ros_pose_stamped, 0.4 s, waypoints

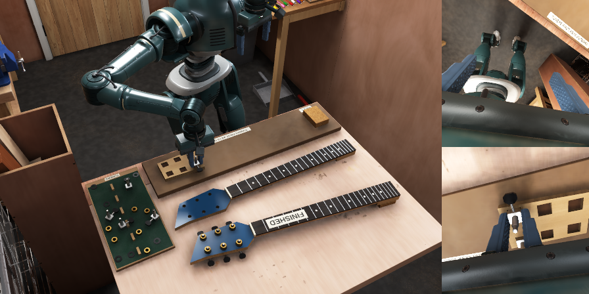R 374 -402 1013, 0 0 -100, -32 -95 0, 19. L 284 -52 1245, 0 0 -100, 0 -100 0, 110. Base. Camera 1083 -1002 2036, -49 49 -72, 71 71 0
right_pose: {position: {x: 0.3738, y: -0.4016, z: 1.0126}, orientation: {x: 0.987, y: -0.164, z: 0.000, w: 0.002}}
right_gripper: {position: 0.0190}
left_pose: {position: {x: 0.2842, y: -0.0518, z: 1.2447}, orientation: {x: 1.000, y: 0.001, z: 0.000, w: 0.000}}
left_gripper: {position: 0.1100}
base: {forward: 0.0000, left: 0.0000, turn_left: 0.000}

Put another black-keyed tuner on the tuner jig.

right_pose: {position: {x: 0.3739, y: -0.4015, z: 1.0071}, orientation: {x: 0.987, y: -0.163, z: 0.000, w: 0.002}}
right_gripper: {position: 0.0132}
base: {forward: -0.0001, left: 0.0001, turn_left: 0.000}
